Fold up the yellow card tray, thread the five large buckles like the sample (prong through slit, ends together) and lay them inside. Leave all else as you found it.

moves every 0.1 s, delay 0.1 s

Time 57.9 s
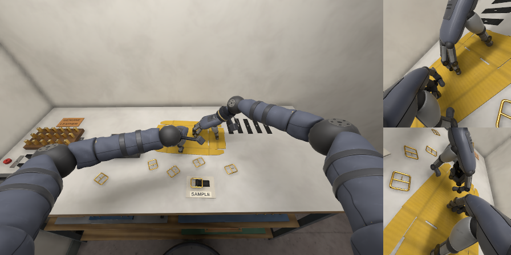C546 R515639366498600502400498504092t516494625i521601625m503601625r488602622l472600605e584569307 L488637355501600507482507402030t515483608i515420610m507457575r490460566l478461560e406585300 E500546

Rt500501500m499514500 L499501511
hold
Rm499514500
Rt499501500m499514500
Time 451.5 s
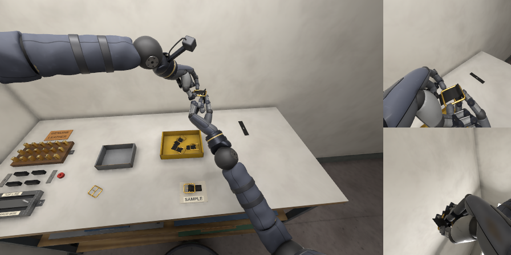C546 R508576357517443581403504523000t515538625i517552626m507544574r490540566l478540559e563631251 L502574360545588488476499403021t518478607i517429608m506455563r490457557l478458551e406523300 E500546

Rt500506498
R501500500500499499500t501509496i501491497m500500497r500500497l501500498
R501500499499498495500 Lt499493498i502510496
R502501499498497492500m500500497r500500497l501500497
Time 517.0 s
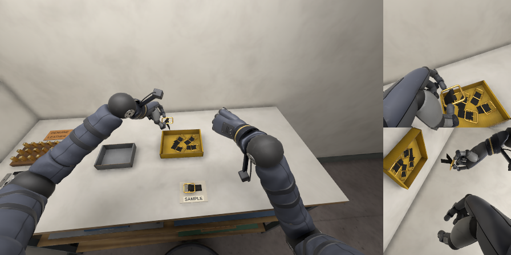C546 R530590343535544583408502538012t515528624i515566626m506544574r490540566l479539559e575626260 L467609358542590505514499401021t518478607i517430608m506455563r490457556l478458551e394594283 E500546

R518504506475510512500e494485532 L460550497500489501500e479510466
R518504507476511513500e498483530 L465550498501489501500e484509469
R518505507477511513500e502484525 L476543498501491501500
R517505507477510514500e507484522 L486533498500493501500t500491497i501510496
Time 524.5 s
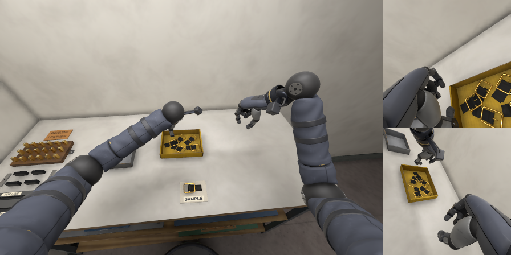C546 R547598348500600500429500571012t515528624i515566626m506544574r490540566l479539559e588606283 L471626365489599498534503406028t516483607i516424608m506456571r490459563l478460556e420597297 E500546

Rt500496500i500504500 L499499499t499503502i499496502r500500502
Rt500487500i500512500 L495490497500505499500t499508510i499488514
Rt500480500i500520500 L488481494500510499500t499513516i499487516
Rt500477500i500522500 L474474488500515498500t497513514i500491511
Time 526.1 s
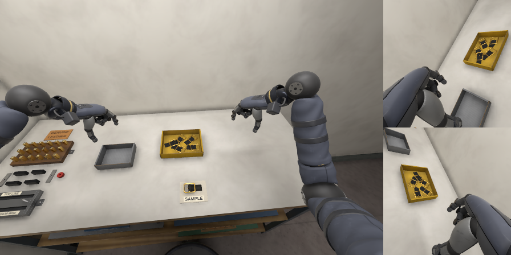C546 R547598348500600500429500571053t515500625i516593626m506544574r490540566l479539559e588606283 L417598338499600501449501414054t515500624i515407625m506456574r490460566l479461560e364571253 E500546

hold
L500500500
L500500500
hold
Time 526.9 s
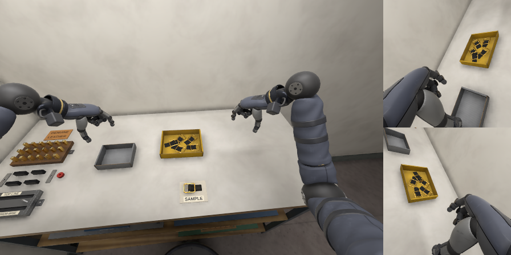C546 R547598348500600500429500571053t515500625i516593626m506544574r490540566l479539559e588606283 L414598337500600500443500418054t515500624i515407625m506456574r490460566l479461560e363569250 E500546

hold
hold
hold
hold
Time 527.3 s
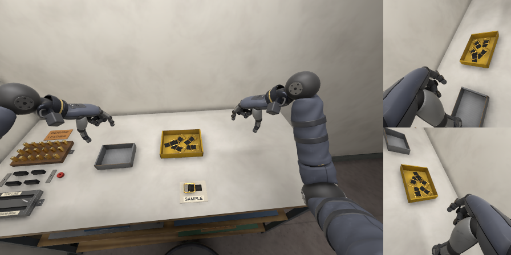C546 R547598348500600500429500571053t515500625i516593626m506544574r490540566l479539559e588606283 L414598337500600500443500418054t515500624i515407625m506456574r490460566l479461560e363569251 E500546

done
